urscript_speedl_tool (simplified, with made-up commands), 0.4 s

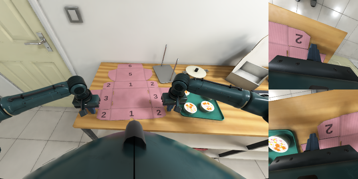R 198 510 302, 2 100 -1, -100 2 -5, 0. L -227 505 283, 0 100 0, -100 0 -5, 0. Base. Head 0 49. Camera 534, 0 75 66, 100 0 0

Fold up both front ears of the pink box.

right: speedl(in_tool([-0.001, 0.005, 0.052, 0.00, 0.00, 0.00]), a=5)
right: rq_move(255)
left: speedl(in_tool([-0.001, -0.001, 0.051, 0.00, 0.00, 0.00]), a=5)
left: rq_move(255)
set_base([0.000, 0.000, 0.000])
set_head([0.00, 0.00])
